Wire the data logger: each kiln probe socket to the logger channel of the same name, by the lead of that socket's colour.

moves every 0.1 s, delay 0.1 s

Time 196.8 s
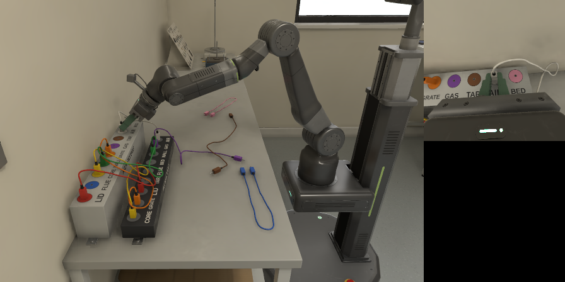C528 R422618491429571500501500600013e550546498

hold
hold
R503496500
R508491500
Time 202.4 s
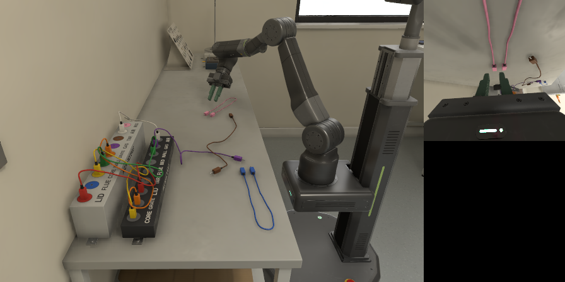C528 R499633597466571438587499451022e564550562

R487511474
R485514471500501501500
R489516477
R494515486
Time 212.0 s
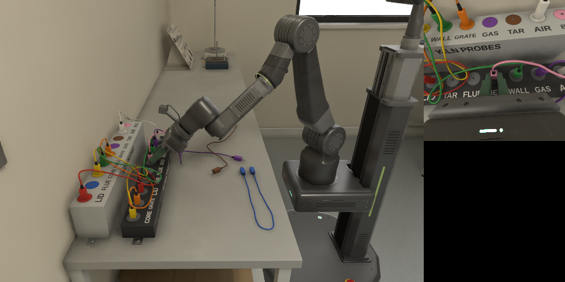C528 R449634464429571500500500600013e560542491

R501497501
hold
R501497501500500501500
hold
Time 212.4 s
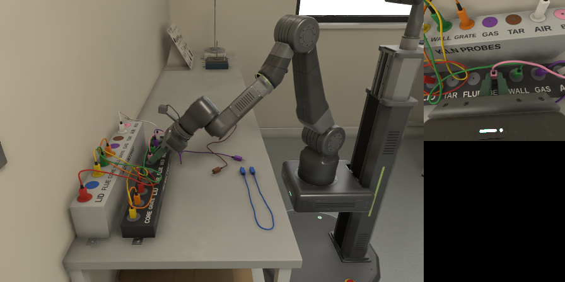C528 R449634464430571500500500600013e561541491

hold
R501497501500500501510
hold
hold
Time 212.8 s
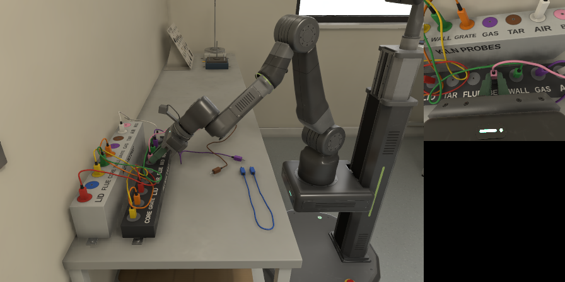C528 R449634465429571500500500600013e561541491

hold
hold
hold
R502499500
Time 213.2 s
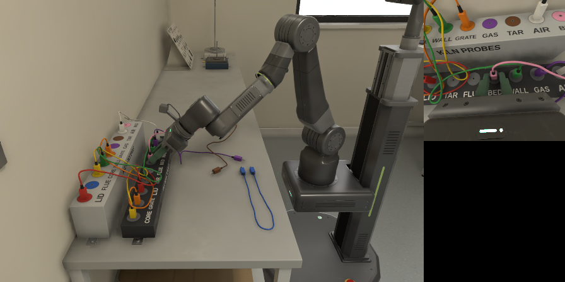C528 R449634465429570500500500600023e561541491

R506494501
R510487501
R517479501500500499500
R522475503501499498500
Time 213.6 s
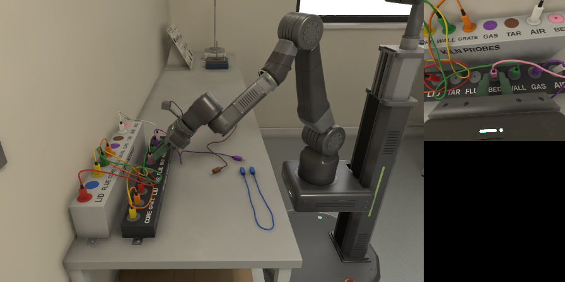C528 R452630465429570500500500600023e564540492

R521478506503498496500
R517486510504496494500
R514492514506495491500
R513495517507494489500
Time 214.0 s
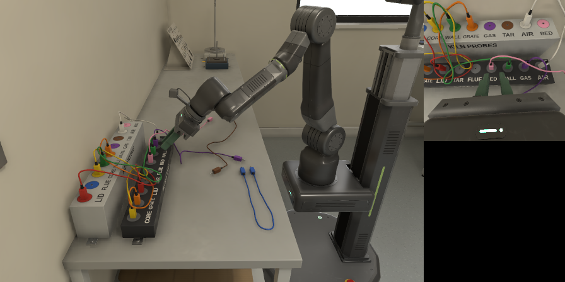C528 R460622468434575500495496600023e574536496

R513497519508493488500
R513498521508492487500
R511499523508491486500
R509501525509491486500
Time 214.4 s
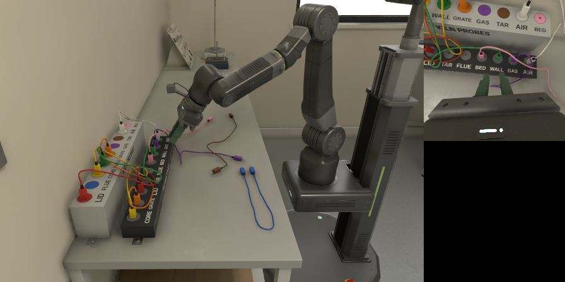C528 R466621476449586502483487598023e576534499

R508502525509491486500
R507502526509491486500
R507502527509491486500
R507503527510491486500
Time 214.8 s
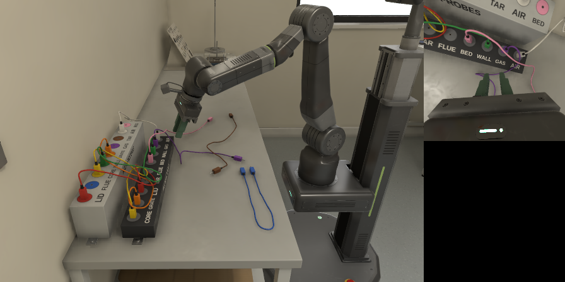C528 R469622487467594508466480592023e573535500

R507502527510491486500
R507501526509492486500
R508501527509492486500
R508501527509491486500
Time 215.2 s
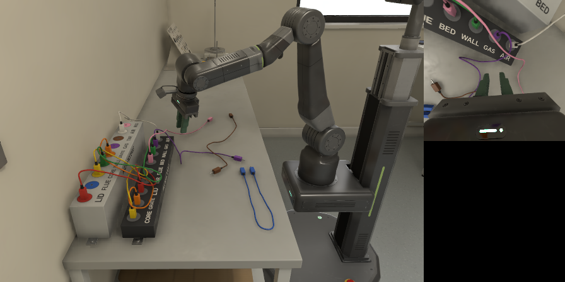C528 R472623498485597518449477583023e568537500

R507501527509491486500
R507500527509491486500
R507500527509491486500
R507500527510492486500
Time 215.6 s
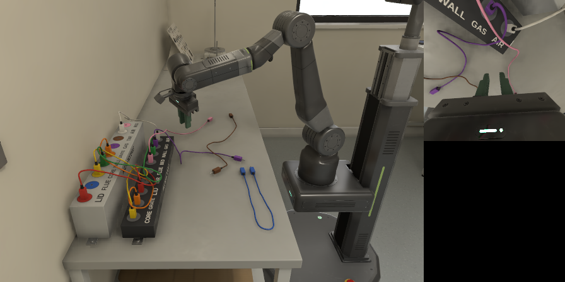C528 R474624510503595530434479572023e561540501

R507500527510492486500
R507500527509491486500
R507500527509491487500
R506500527509491487500
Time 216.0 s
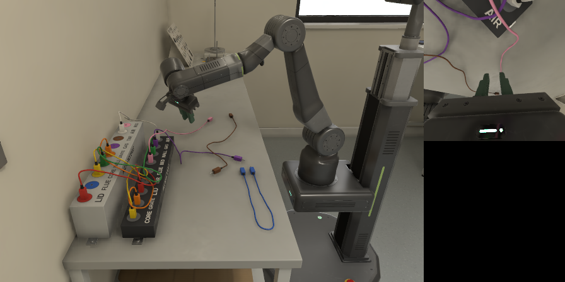C528 R477624521517588544421485560023e555543501

R506503525509491486500
R506507523509492486500
R506514521508492488500
R505518519507493490500
